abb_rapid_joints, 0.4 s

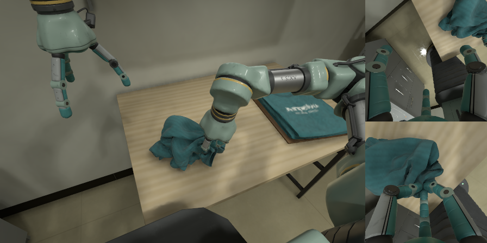R joints 96 58 -91 136 -128 108 44, 389 -244 128, 17 0 -99, -99 0 -17, 6, tips 0 -17 143, 8 -3 147, -7 -2 146. L joints 123 13 -98 77 -100 120 -67, 496 32 337, 0 0 -100, 0 -100 0, 142, tips 0 82 147, 71 -41 147, -71 -41 147. Torso joints 307. Base. Head -22 42. Camera 103 -33 548, 68 -28 -68, -38 -92 0
T_ROB_R: MoveAbsJ [96.4,57.8,-90.7,136.1,-128.3,107.6,44.0], vmax, fine, tool0;
T_ROB_R: g_MoveTo 6.3;
T_ROB_R: Set_thumb [0.0,-17.4,143.0];
T_ROB_R: Set_index [7.9,-2.9,146.8];
T_ROB_R: Set_middle [-7.3,-2.0,146.4];
T_ROB_L: MoveAbsJ [122.9,12.6,-97.8,76.8,-99.8,120.0,-67.0], vmax, fine, tool0;
T_ROB_L: g_MoveTo 142.1;
T_ROB_L: Set_thumb [0.0,82.0,146.6];
T_ROB_L: Set_index [71.1,-41.1,146.5];
T_ROB_L: Set_middle [-71.1,-41.0,146.5];
Set_torso [307.0];
Set_base [0.0,0.0,0.0];
Set_head [-22.4,42.5];

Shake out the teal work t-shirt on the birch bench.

T_ROB_R: MoveAbsJ [96.8,57.7,-90.5,136.0,-128.1,107.9,43.8], vmax, fine, tool0;
T_ROB_R: g_MoveTo 39.8;
T_ROB_R: Set_thumb [0.0,6.2,128.7];
T_ROB_R: Set_index [-34.7,-19.9,105.3];
T_ROB_R: Set_middle [32.4,-19.3,106.9];
